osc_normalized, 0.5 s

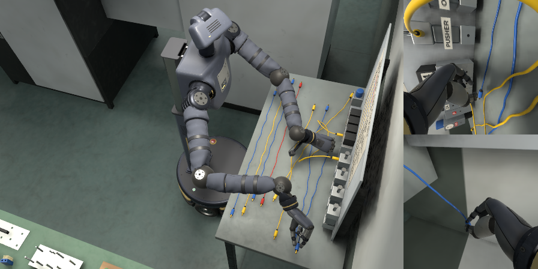R 612 -644 247, 0 -80 -60, 100 0 0, 1, tips 15 36 124, 16 59 126, 6 45 63, -10 43 56, -22 42 51. L 648 -49 47, 28 65 -71, -92 39 0, 10, tips 15 -29 124, 15 -65 125, 6 -43 74, -10 -40 66, -21 -39 60. Base. Camera 582 -1163 1689, -27 50 -82, 94 34 -11

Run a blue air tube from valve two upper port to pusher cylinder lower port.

[0.022, -0.099, -0.003, -0.005, -0.006, -0.003, 1.00, -0.002, -0.046, 0.018, -0.008, 0.049, 0.016, 0.000, 0.000, 0.000, 0.001, -0.001, 0.008, 0.000, 0.000, 0.000, 0.007, -0.006, -0.007, 0.000, -0.001, 0.018, 0.77, 0.000, 0.000, 0.000, 0.000, 0.000, 0.000, 0.000, 0.000, 0.000, 0.000, 0.000, 0.000, 0.000, 0.000, 0.000, 0.000, 0.000, 0.000]
